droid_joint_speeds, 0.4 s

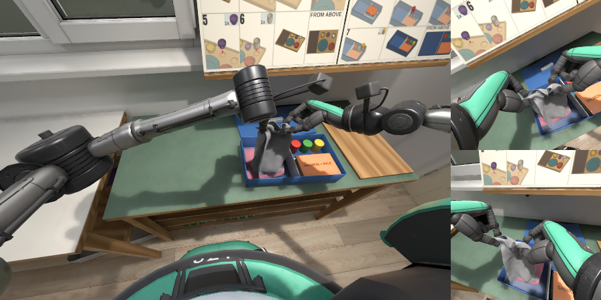R joints 30 107 -47 134 100 -11 41, 403 -232 235, 6 66 -75, 100 -6 3, 0, tips 17 41 123, 21 55 125, 7 45 63, -10 43 56, -22 42 51. L joints 70 8 -73 110 31 -93 89, 409 -158 247, 1 -29 -96, -100 6 -3, 0, tips 15 -37 126, 17 -50 125, 7 -45 63, -10 -43 56, -22 -42 51. Torso joints 282. Base. Head -8 49. Camera 113 -11 567, 58 -9 -81, -14 -99 1

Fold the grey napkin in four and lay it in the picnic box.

[-0.23, -0.56, 0.35, -0.34, -0.70, -0.46, 0.42, 1.00, 0.000, 0.000, 0.000, 0.000, 0.000, 0.000, 0.000, 0.000, 0.000, 0.000, 0.000, 0.000, 0.000, 0.000, 0.000, -0.07, 0.06, -0.03, -0.29, 0.00, 0.39, -0.11, 1.00, 0.000, 0.000, 0.000, 0.000, 0.000, 0.000, 0.000, 0.000, 0.000, 0.000, 0.000, 0.000, 0.000, 0.000, 0.000, -0.001, 0.000, 0.000, 0.000, 0.00, 0.00]
